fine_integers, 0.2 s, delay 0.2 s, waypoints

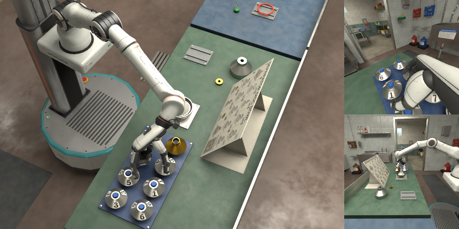R 784 -390 80, 45 -46 -76, -71 -71 1, 67, tips 21 6 177, 21 127 178, 8 62 106, -14 57 94, -30 56 84. Base. Camera 1324 -981 1671, -32 45 -83, 83 55 -2
78402,-38984,8025,25158,-10383,9179,6734,2130,575,17668,2128,12665,17829,836,6212,10572,-1419,5736,9375,-3018,5554,8416,0,0,0

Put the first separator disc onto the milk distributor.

81198,-41331,4950,25195,-10350,9110,6707,2140,634,17666,2130,12682,17829,835,6215,10497,-1424,5735,9367,-3035,5576,8393,4,-25,-1
